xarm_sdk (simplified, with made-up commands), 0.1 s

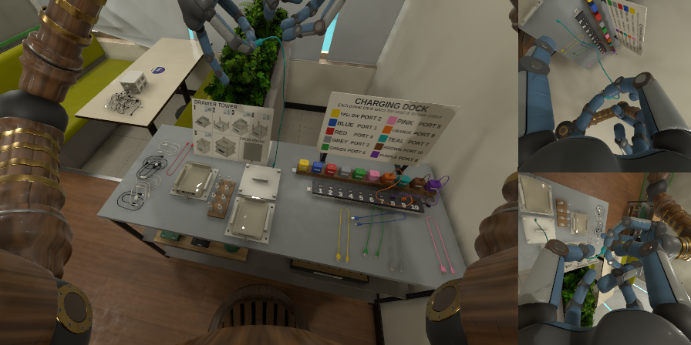R 620 -45 728, 0 70 -71, 71 50 50, 56, tips 0 -38 179, 38 0 179, 0 38 179, -38 0 179. L 623 11 673, 0 -71 -70, 100 -1 1, 9, tips 0 13 163, 115 0 178, 0 -15 164, -123 0 174. Base. Head 0 54. Camera 112 0 884, 58 0 -81, 0 -100 0
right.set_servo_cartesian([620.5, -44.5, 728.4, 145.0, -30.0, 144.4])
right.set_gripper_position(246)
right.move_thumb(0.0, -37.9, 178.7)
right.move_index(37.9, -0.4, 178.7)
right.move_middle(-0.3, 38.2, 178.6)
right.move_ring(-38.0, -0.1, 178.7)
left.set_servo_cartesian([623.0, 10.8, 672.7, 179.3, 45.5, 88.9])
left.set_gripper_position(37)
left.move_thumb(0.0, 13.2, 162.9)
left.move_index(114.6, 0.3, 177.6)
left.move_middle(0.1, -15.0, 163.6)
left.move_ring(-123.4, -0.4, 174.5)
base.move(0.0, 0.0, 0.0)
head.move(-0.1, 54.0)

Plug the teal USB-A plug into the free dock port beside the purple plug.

right.set_servo_cartesian([620.3, -44.9, 728.9, 144.9, -30.1, 144.5])
right.move_index(38.4, -0.4, 178.7)
right.move_middle(-0.3, 38.2, 178.5)
right.move_ring(-38.3, -0.4, 178.8)
left.set_servo_cartesian([622.7, 10.3, 672.7, 179.4, 45.5, 89.1])
left.set_gripper_position(0)
left.move_thumb(0.0, 8.3, 159.2)
left.move_index(115.1, 0.3, 177.1)
left.move_middle(-0.4, -7.3, 158.6)
left.move_ring(-129.0, -0.4, 170.4)
base.move(-0.1, -0.1, 0.0)
